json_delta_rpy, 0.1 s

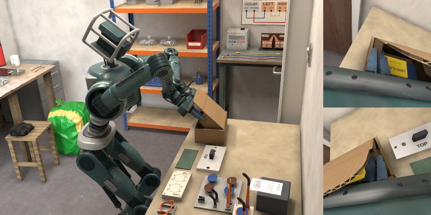R 471 -50 133, 76 -16 -63, -29 -95 -11, 3. L 503 139 123, 87 -13 -47, -9 -99 11, 4. Base. Camera 542 -1665 940, -15 90 -42, 99 14 -6

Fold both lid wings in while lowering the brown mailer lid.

{"right": {"position": {"x": -1.9, "y": 0.7, "z": -5.4}, "rotation": {"roll": -0.6, "pitch": -2.7, "yaw": 0.1}, "grip": 0.04}, "left": {"position": {"x": -2.5, "y": 0.2, "z": -4.9}, "rotation": {"roll": -0.6, "pitch": -2.6, "yaw": -0.1}, "grip": 0.05}}
